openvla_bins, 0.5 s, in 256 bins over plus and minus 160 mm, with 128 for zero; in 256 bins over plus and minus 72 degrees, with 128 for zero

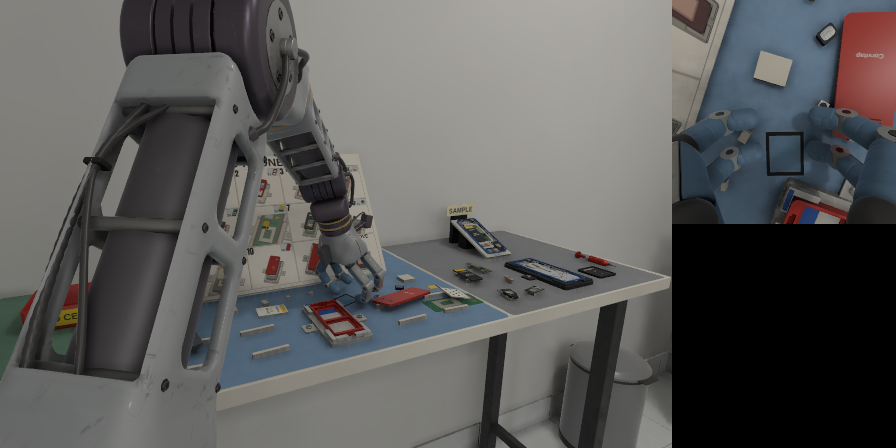R 37 136 793, 24 86 45, 72 16 -68, 42, tips 18 -29 131, 18 29 131, -18 29 131, -18 -29 131. Base. Camera 323, 0 -97 -23

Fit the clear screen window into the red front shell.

128 129 128 128 128 128 77 128 130 128 128 125 127 128 126 128 128 130 128 128 128 128
